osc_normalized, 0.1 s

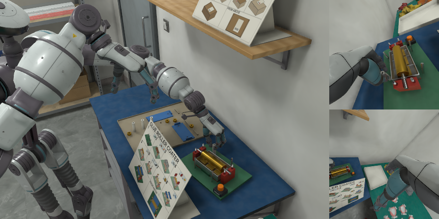R 637 -106 646, 0 0 -100, 100 0 0, 119, tips 21 -14 152, 30 130 154, 6 130 155. L 793 349 96, 6 -1 -100, -96 27 -6, 9, tips 22 -43 153, 30 -72 154, 5 -73 155. Base. Camera 1058 -808 1118, -34 76 -56, 92 38 -6

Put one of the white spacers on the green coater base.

[0.000, 0.000, 0.000, 0.000, 0.000, 0.000, -1.00, 0.000, 0.000, 0.000, 0.000, 0.000, 0.000, 0.000, 0.000, 0.000, 0.000, 0.000, -0.025, 0.000, 0.000, 0.000, 1.00, 0.000, 0.000, 0.000, 0.000, 0.000, 0.000, 0.000, 0.000, 0.000, 0.000, 0.000, 0.000]
